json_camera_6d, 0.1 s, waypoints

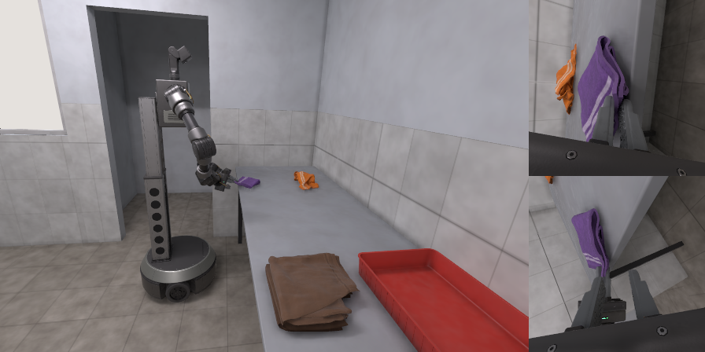R -239 61 1702, 39 22 89, -25 96 -13, 30. L -207 43 1875, 89 46 -1, -43 84 33, 9. Base. Camera 638, 4 -95 -30
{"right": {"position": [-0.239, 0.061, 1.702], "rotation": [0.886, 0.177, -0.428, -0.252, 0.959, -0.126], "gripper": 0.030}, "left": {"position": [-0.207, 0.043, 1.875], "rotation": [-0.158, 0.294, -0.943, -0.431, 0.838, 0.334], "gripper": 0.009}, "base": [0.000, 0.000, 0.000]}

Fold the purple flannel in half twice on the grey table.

{"right": {"position": [-0.239, 0.061, 1.702], "rotation": [0.885, 0.176, -0.430, -0.252, 0.960, -0.126], "gripper": 0.030}, "left": {"position": [-0.208, 0.046, 1.876], "rotation": [-0.160, 0.294, -0.942, -0.439, 0.834, 0.335], "gripper": 0.034}, "base": [0.001, 0.000, 0.000]}
